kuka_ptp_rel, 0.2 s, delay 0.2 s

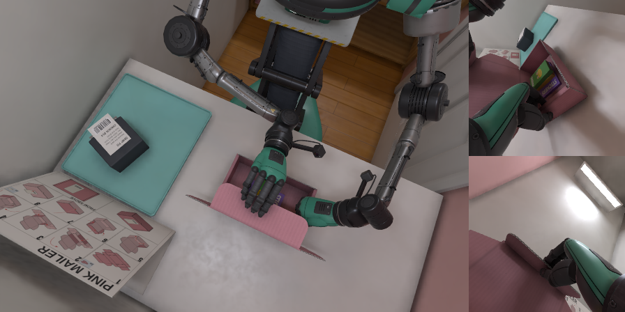R joints 60 11 -86 87 -49 -75 90, 598 80 1041, 92 -5 -38, 38 14 91, 0, tips 16 40 124, 21 53 126, 3 51 124, -13 48 121, -27 49 108. L joints 34 31 -20 79 70 -78 -83, 543 210 853, 25 1 -97, -3 100 1, 0, tips 15 -42 123, 16 -60 125, 7 -45 63, -10 -43 56, -22 -42 51. Torso joints 303. Base. Camera 685 61 1696, -26 -12 -96, -39 92 -1

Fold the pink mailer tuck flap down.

R: PTP_REL {A1 1.17, A2 -0.17, A3 4.26, A4 2.32, A5 11.10, A6 -0.91, A7 -6.78}
L: PTP_REL {A1 -0.05, A2 0.01, A3 0.01, A4 0.00, A5 0.01, A6 0.03, A7 -0.03}
